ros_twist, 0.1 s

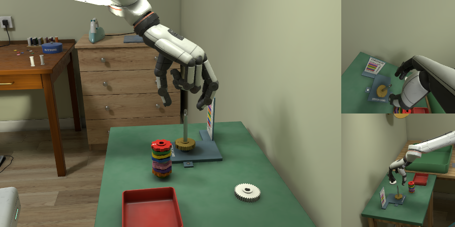R 628 96 160, 1 -2 -100, 89 -46 2, 65, tips 21 24 176, 34 110 178, 9 110 178, -14 57 94, -30 55 84. Base. Camera 393 -658 454, 24 89 -39, 97 -26 -1

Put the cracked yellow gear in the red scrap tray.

twist: {linear: {x: 0.014, y: 0.017, z: -0.091}, angular: {x: 0.00, y: 0.00, z: 0.00}}
gripper: {position: 0.065}
thumb: {thumb_x: 0.000, thumb_y: 0.000, thumb_z: 0.000}
index: {index_x: 0.000, index_y: 0.000, index_z: 0.000}
middle: {middle_x: 0.000, middle_y: 0.000, middle_z: 0.000}
ring: {ring_x: 0.000, ring_y: 0.000, ring_z: 0.000}
little: {little_x: 0.000, little_y: 0.000, little_z: 0.000}
cmd_vel: {linear: {x: 0.000, y: 0.000}, angular: {z: 0.00}}
